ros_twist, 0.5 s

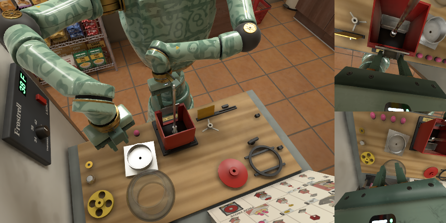R 505 -326 261, 1 1 -100, -35 94 1, 26. L 346 -127 137, 31 0 -95, 0 -100 0, 41. Base. Camera 788 -261 792, -53 15 -84, 34 94 -4

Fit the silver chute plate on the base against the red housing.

right_twist: {linear: {x: 0.000, y: 0.000, z: 0.000}, angular: {x: 0.00, y: 0.00, z: 0.00}}
right_gripper: {position: 0.026}
left_twist: {linear: {x: -0.001, y: -0.002, z: -0.114}, angular: {x: -0.01, y: 0.01, z: -0.01}}
left_gripper: {position: 0.031}
cmd_vel: {linear: {x: 0.000, y: 0.000}, angular: {z: 0.000}}
